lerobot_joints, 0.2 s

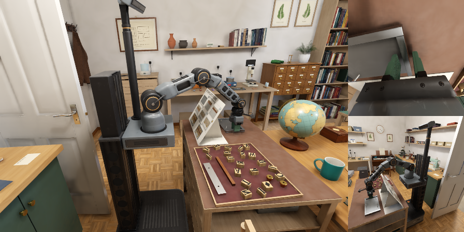R joints -13 63 68 0 49 12, 620 129 34, 1 0 -100, 2 -100 0, 31. Torso joints 578. Base. Camera 153 -907 574, 3 93 -38, 100 -5 -3
{"j1.pos": -13.0, "j2.pos": 62.7, "j3.pos": 67.9, "j4.pos": -0.3, "j5.pos": 49.1, "j6.pos": 12.3, "grip.pos": 32, "t1.pos": 577.5, "forward.pos": 0.0, "left.pos": 0.0, "turn_left.pos": 0.0}

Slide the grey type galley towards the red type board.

{"j1.pos": -13.0, "j2.pos": 63.7, "j3.pos": 67.5, "j4.pos": -0.3, "j5.pos": 48.4, "j6.pos": 12.3, "grip.pos": 32, "t1.pos": 577.6, "forward.pos": 0.0, "left.pos": 0.0, "turn_left.pos": 0.0}
